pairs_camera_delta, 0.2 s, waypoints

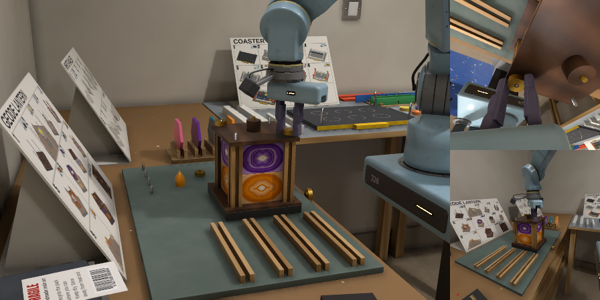R 110 -43 927, 0 96 29, -81 -17 57, 22. Base. Camera 406, 0 -96 -29

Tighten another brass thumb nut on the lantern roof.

position x=+4 y=-1 z=+4 rotation rx=+0.5 ry=+27.7 rz=+8.4 grip=-6 | base forward=+0 left=+0 turn_left=+0.0
